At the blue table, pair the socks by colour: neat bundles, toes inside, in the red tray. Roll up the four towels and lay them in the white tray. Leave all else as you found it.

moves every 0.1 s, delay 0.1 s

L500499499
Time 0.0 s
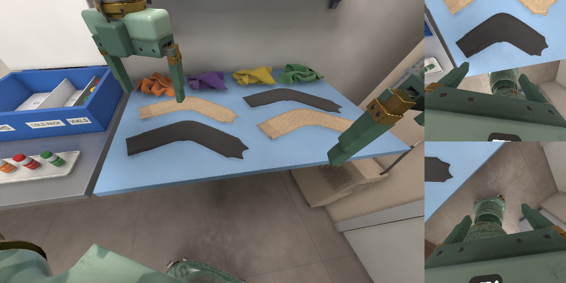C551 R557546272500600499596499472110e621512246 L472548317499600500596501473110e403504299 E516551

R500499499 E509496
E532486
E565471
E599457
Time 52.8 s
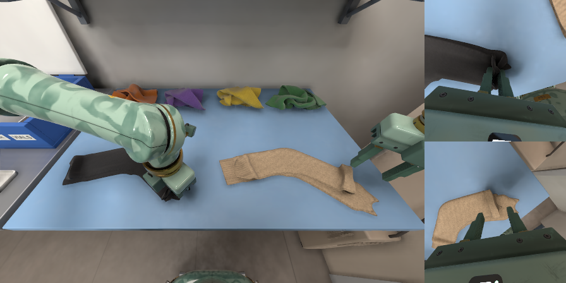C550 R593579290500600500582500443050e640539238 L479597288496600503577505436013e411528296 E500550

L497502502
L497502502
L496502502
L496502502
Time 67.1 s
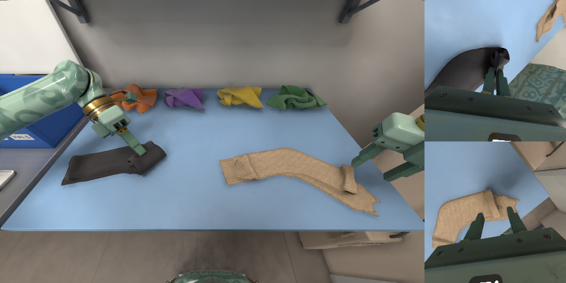C550 R593579290500600500582500443050e640539238 L452589309554574460559433456007e381554272 E500550

hold
L500500499500500500500
hold
hold
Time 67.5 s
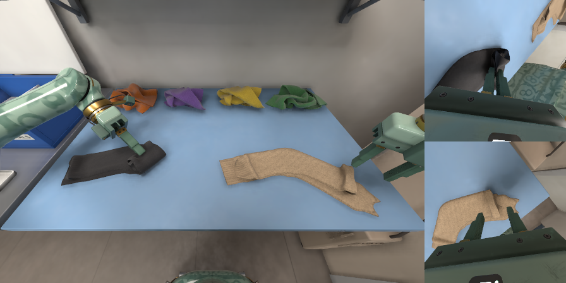C550 R593579290500600500582500443050e640539238 L451590309559569458556428459006e381555272 E500550

L499502500
L499503500499500501508
L500501499
L502498498500500501513
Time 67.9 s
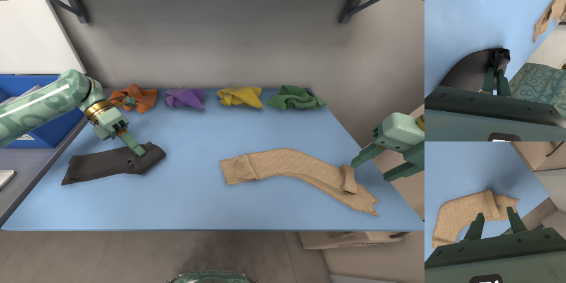C550 R593579290500600500582500443050e640539238 L451591309558569457557428460015e381556272 E500550

L503496498
L502495498
L497491501
L494489504e504515500
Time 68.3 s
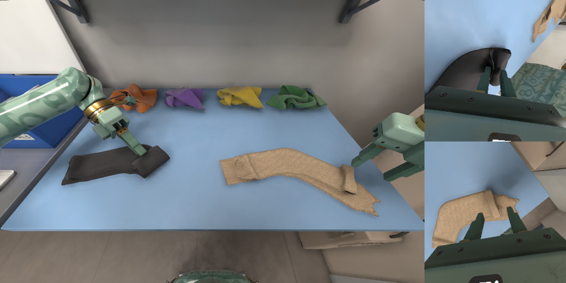C550 R593579290500600500582500443050e640539238 L452590309558570458557428460022e381555272 E500550

L494492504e507524500
Le505517500
hold
hold
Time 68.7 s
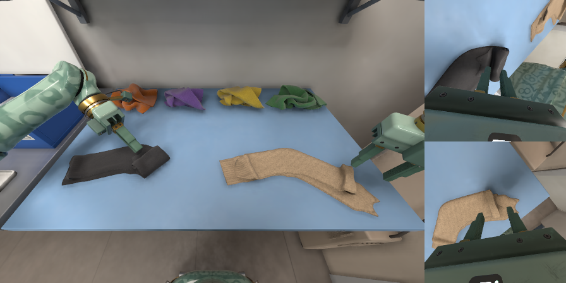C550 R593579290500600500582500443050e640539238 L450587310558570458557429460022e383561272 E500550

hold
L501498499504500505503
L502496499509500510504
L503494499511500512500
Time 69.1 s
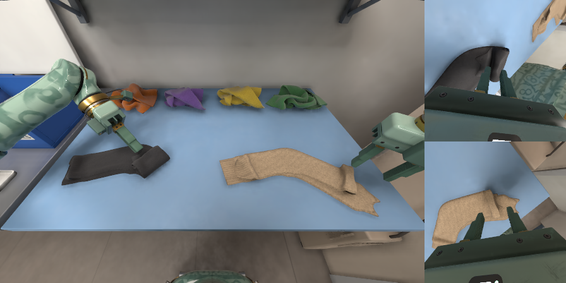C550 R593579290500600500582500443050e641539238 L450587310554574461561433457026e383561272 E500550

L503494499510500512504
L503496498509500513500
L504497497509499513503
L504496496509499513500
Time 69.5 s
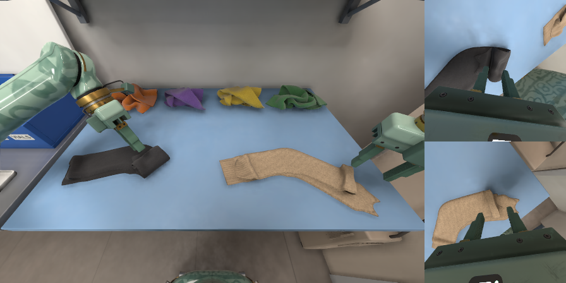C550 R593579290500600500582500443050e640539238 L452585310539588472571452449033e383556274 E500550

L503496496509499513504
L503496496509499513500
L503496496509499513503
L503496496509499513500
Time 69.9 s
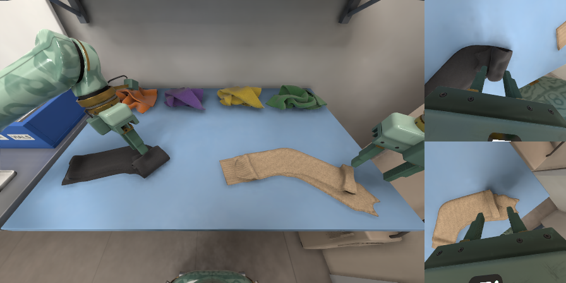C550 R593579290500600500582500443050e640539238 L453583309522597485579474445040e384552277 E500550

L504496496509499513503
L504499496509499513500
L505502496508500513500
L504503496508500512500
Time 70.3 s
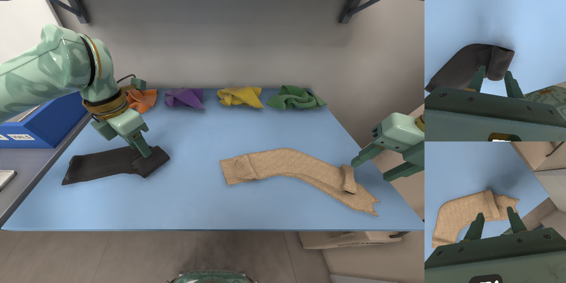C550 R593579290500600500582500443050e640539238 L455583307503600499583497444043e388545281 E500550

L504503495508500512505
L505503495508500512500
L505503495508500513500e519487515
L505503495508500513500
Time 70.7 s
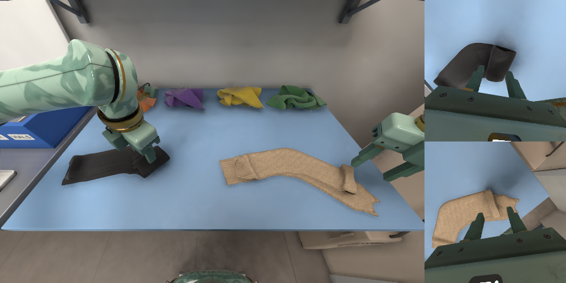C550 R593579290500600500582500443050e640539238 L457584306485598511582519445048e394540287 E500550

L505502495507500511500
L503501497505500507500
L501500499502500503503
L499500500500500500500
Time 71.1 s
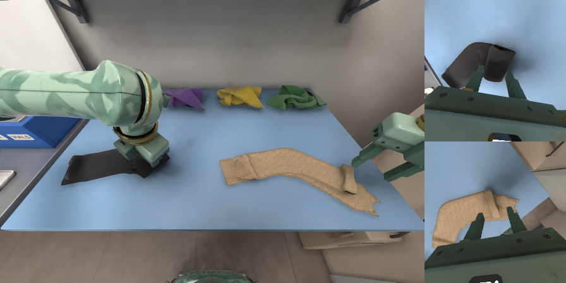C550 R593579290500600500582500443050e640539238 L458585304472594519578534447049e402534292 E500550

L500499499
hold
hold
hold
L503514497498506497482
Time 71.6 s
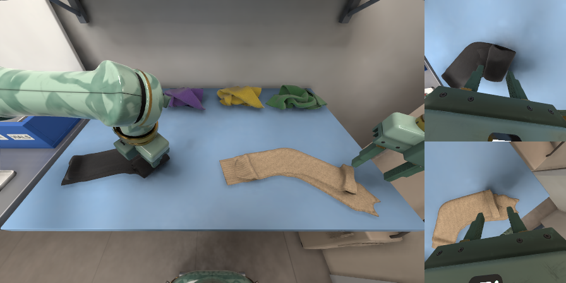C550 R593579290500600500582500443050e640539238 L458585304472594519578534447051e402533292 E500550

L506525495496510495500
L504520496497508496500
hold
hold
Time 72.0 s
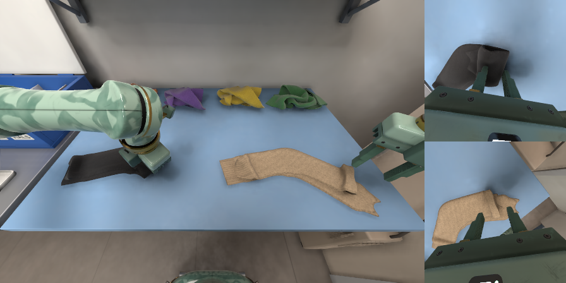C550 R593579290500600500582500443050e641539237 L460592303478596518574528439033e400542291 E500550

hold
hold
L500500499
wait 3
L500501500
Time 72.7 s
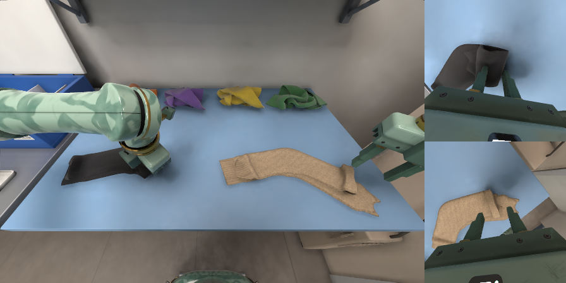C550 R593579290500600500582500443050e640539238 L460592303479596518574528438033e400543291 E500550

L500503500
L500505500
L500505500
L500505499e501508500
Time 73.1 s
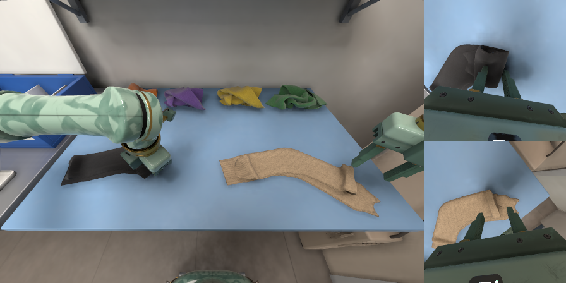C550 R593579290500600500582500443050e640539238 L460593303479596518574528438033e400544291 E500550

L500506499
L500506500
L500505500
L500500500
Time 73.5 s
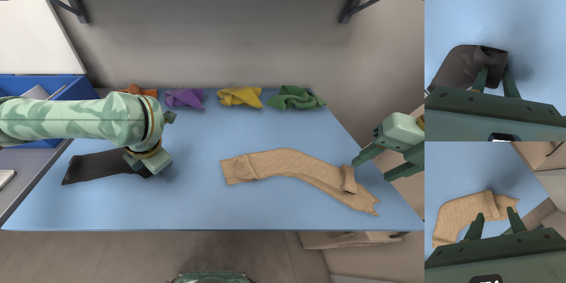C550 R593579290500600500582500443050e640539238 L460595303479596518574528439033e400546291 E500550

hold
hold
hold
hold
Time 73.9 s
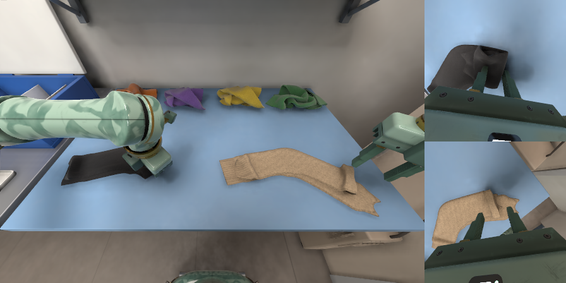C550 R593579290500600500582500443050e640539238 L460595303479596518574528439033e400546291 E500550

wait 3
L499500500500500501496
L499501500501500502500
L498501501502500502496
L498500501503500503500
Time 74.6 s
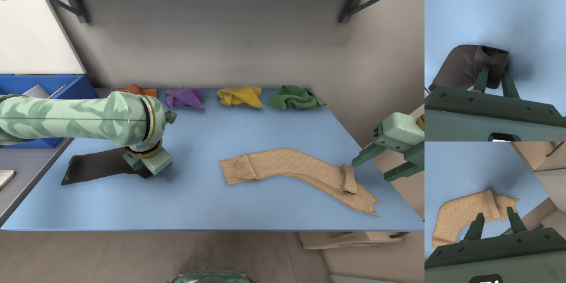C550 R593579290500600500582500443050e640539238 L460595303477596519573530439029e401545292 E500550

L498500501503500504495
L498500501504500505500
L497501501504500505496
L497500501505500506500
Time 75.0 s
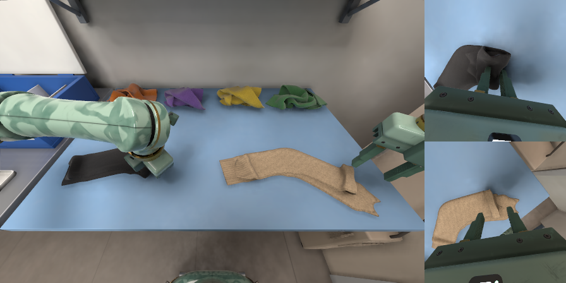C550 R593579290500600500582500443050e640539238 L459595303472593523571537440021e403543293 E500550

L498500501505500507495
L498500501506500508500
L497500501508499509496
L497499501510499512500
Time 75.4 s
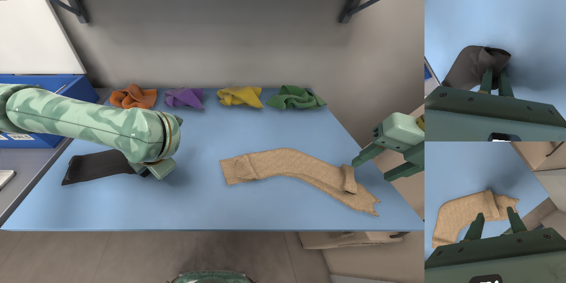C550 R593579290500600500582500443050e640539238 L459594304463588531567548443014e408538296 E500550

L498499501509500511494
L499500501505500507494
L499501500502500502500
hold
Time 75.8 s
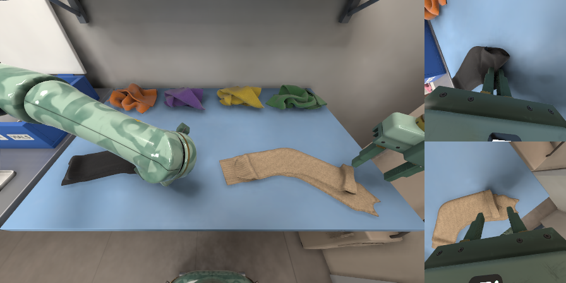C550 R593579290500600500582500443050e640539238 L458594305451578540560563450008e418530299 E500550

L499500500
hold
L499501500
hold
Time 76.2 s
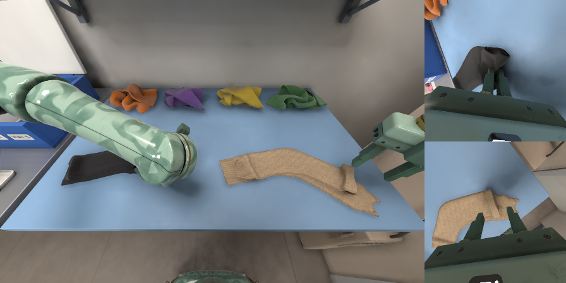C550 R593579290500600500582500443050e640539238 L458594305451577541559563451008e418530299 E500550

hold
hold
hold
L499501500
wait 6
L497496500497497493500e482501494
L495491500495495487500e467501487
L494488500495494483500e460504482
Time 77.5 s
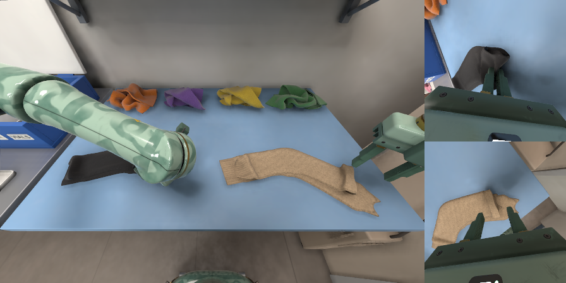C550 R593579290500600500582500443050e640539238 L458594305452578540560563450008e415530298 E500550

L494488500496494483500e461510481
L493489501496493484500
L491490501496492484500
L491489501496491484500
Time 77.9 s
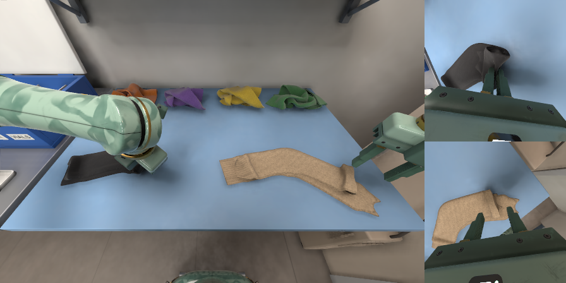C550 R593579290500600500582500443050e640539237 L455589305471591529579540454008e399533290 E500550

L491490500496490484500
L490492501496490484500
L489494501496490484500
L489494501496489484500
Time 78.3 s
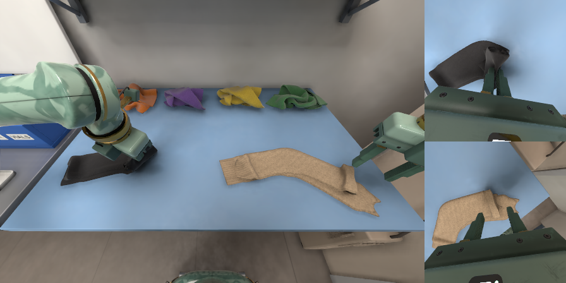C550 R593579290500600500582500443050e640539237 L451585305490597521592518464007e386537280 E500550

L489494501497488485500e478514473
L489496501497488485500
L488499501496489484500
L488500501496489484500
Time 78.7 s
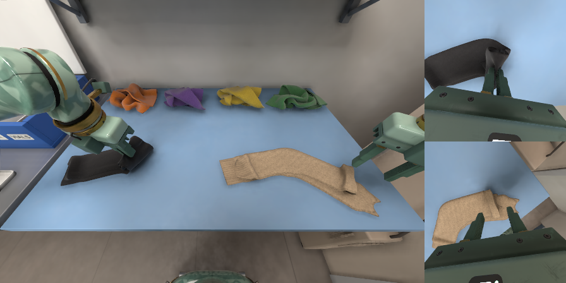C550 R593579290500600500582500443050e640539238 L446583306509598516598495480007e377542268 E500550

L488500501497489484500
L490502501497490484500
L491504501497490484500
L491505501497491484500
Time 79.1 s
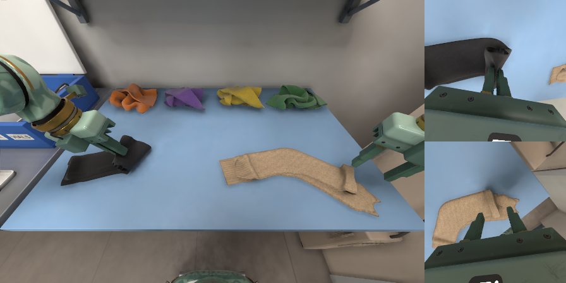C550 R593579290500600500582500443050e640539238 L441584306529595514596471496007e370545255 E500550

L490505501497491484500
L492507501497492483500
L494508501497493483500
L494508501497494483500
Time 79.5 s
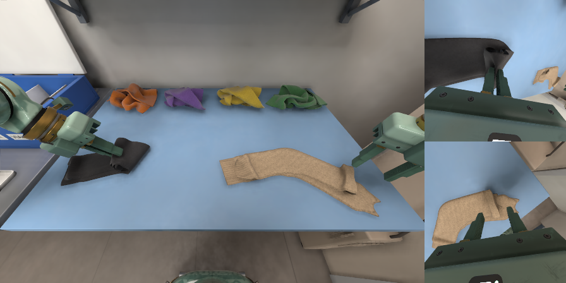C550 R593579290500600500582500443050e640539238 L437587307549586514586449510007e366545243 E500550

L494508501498494484500
L496505500499496490500
hold
hold
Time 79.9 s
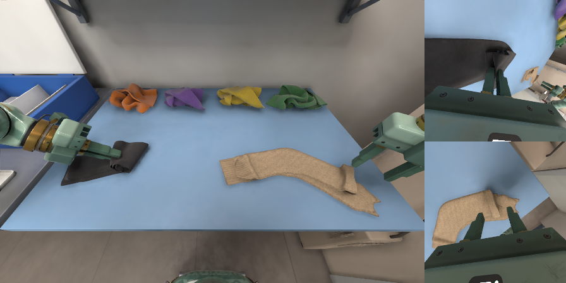C550 R593579290500600500582500443050e641539238 L435590307565574516572433518007e365544236 E500550

L500500500
L499500499
L497502499
L495504498500500500508
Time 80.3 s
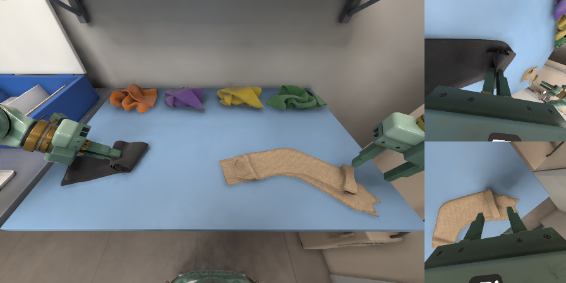C550 R593579290500600500582500443050e640539238 L435590307565574516572433518007e365544235 E500550

L497502499
L501499500500500500515
L504497501
L503496500
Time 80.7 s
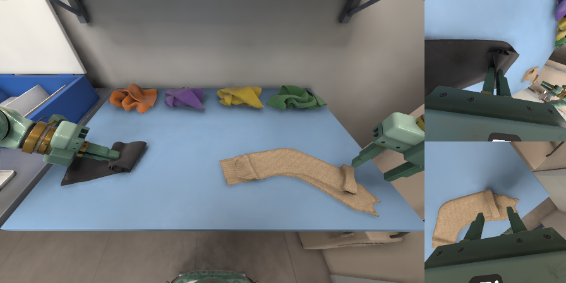C550 R593579290500600500582500443050e640539238 L434591307565574516572433518007e365544235 E500550

L498492499
L493488497
L490486497
L491486497500500501504
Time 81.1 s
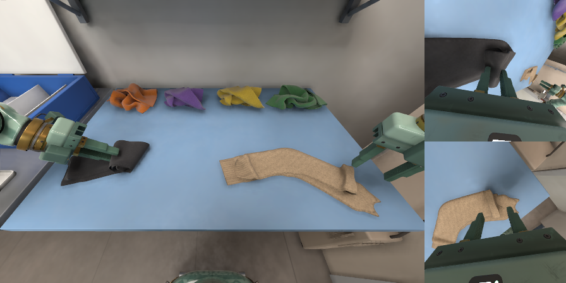C550 R593579290500600500582500443050e640539238 L434588307565574516572433518022e364543234 E500550

L495489498498500505500
L501493500497500510503
L503495500496499513500
L503494500496499514503
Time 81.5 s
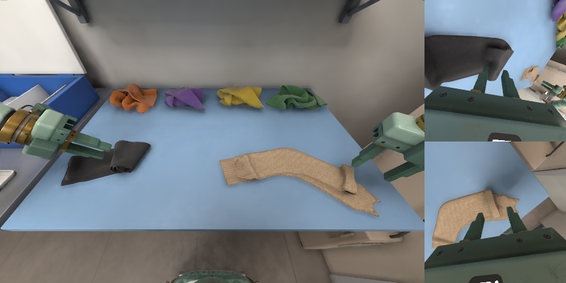C550 R593579290500600500582500443050e641539238 L431583306561578515575437519029e365543235 E500550

L503494500497499514500
L503494501497500514504
L503494500496500514500
L503494500496500514500
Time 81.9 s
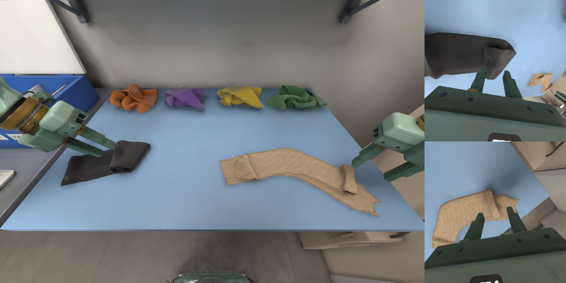C550 R593579290500600500582500443050e640539238 L432581307542590511587457523036e366544244 E500550

L504498500497502515500
L506501501498505515500
L507503501498506514500
L507503501498507514504
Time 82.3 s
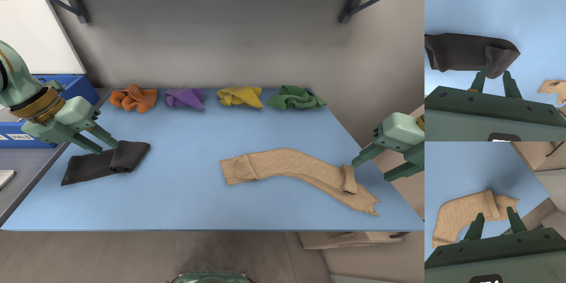C550 R593579290500600500582500443050e640539238 L434580307522597506595477522036e371545257 E500550

L507503501498507514500
L507502501498506514500
L506502501498506514500
L506502501498507515500
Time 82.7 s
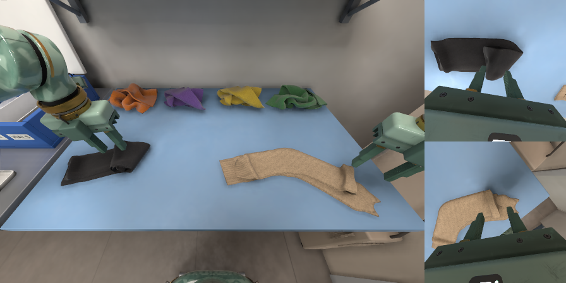C550 R593579290500600500582500443050e640539238 L437581308502600502599498513040e377542269 E500550

L507502501498506515500
L507501502498506513500
L504500501499504508503
hold
